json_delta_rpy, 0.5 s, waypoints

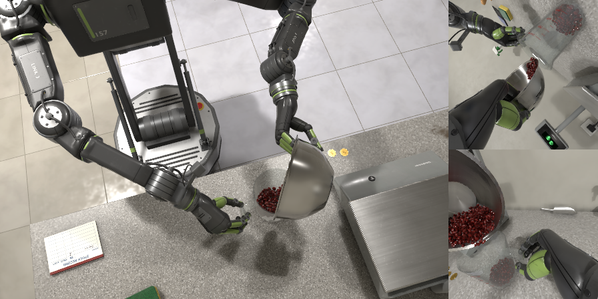R 644 192 114, -10 74 -67, 99 14 1, 17, tips 15 31 124, 21 62 125, 4 63 125, -12 57 122, -28 59 110. L 593 380 259, 84 54 0, -53 83 19, 0, tips 15 -36 123, 22 -49 124, 4 -48 124, -12 -52 121, -27 -58 109. Camera 861 125 1086, -37 7 -93, 27 96 -4

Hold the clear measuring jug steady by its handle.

{"right": {"position": {"x": -0.1, "y": 0.0, "z": 0.1}, "grip": 0.02, "thumb": {"thumb_x": 0.3, "thumb_y": 5.9, "thumb_z": -1.5}, "index": {"index_x": -0.2, "index_y": -1.0, "index_z": -0.9}, "middle": {"middle_x": 0.2, "middle_y": -3.7, "middle_z": -1.1}, "ring": {"ring_x": 0.0, "ring_y": 0.1, "ring_z": 0.0}, "little": {"little_x": 0.1, "little_y": 0.0, "little_z": 0.0}}, "left": {"position": {"x": -1.9, "y": -7.3, "z": 5.5}, "rotation": {"roll": 2.3, "pitch": -1.7, "yaw": -0.4}, "thumb": {"thumb_x": 4.4, "thumb_y": -34.1, "thumb_z": -18.1}, "index": {"index_x": -2.8, "index_y": 15.0, "index_z": -7.7}, "middle": {"middle_x": 1.4, "middle_y": 10.3, "middle_z": -6.6}, "ring": {"ring_x": 1.2, "ring_y": 8.1, "ring_z": -4.2}, "little": {"little_x": -0.4, "little_y": 2.2, "little_z": -0.6}}}
